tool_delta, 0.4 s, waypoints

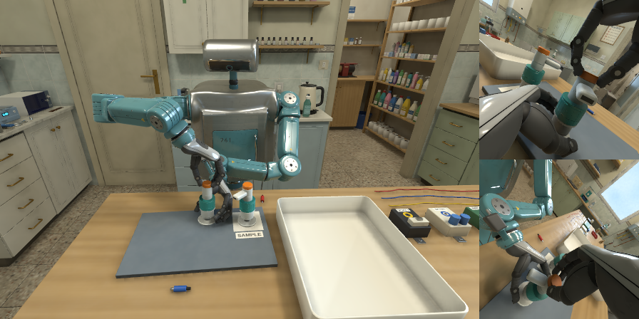R -98 368 609, -5 99 -10, 99 7 13, 21, tips 16 30 124, 24 66 125, 5 66 125. L -100 476 604, -52 35 -78, -84 -1 55, 62, tips 15 -8 125, 21 -85 125, 4 -86 125. Camera 518, 0 44 90, 100 0 0

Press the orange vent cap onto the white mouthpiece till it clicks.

R499498502499501500485t502529489i498488497m500486494 L500500487500500500501t500501500i500500500m500500500
